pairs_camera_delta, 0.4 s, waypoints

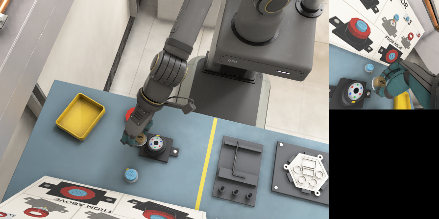R -63 67 889, -2 41 91, -72 63 -30, 22, tips 13 22 104, 18 57 105, 4 56 105. Base. Camera 929, 2 -42 -91

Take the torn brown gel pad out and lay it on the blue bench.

position x=-66 y=+20 z=+43 rotation rx=-0.3 ry=-5.7 rz=-12.4 grip=-15 thumb thumb_x=+0 thumb_y=+7 thumb_z=-2 index index_x=+0 index_y=-5 index_z=-1 middle middle_x=+0 middle_y=-3 middle_z=-1 | base forward=+0 left=+0 turn_left=+0.0
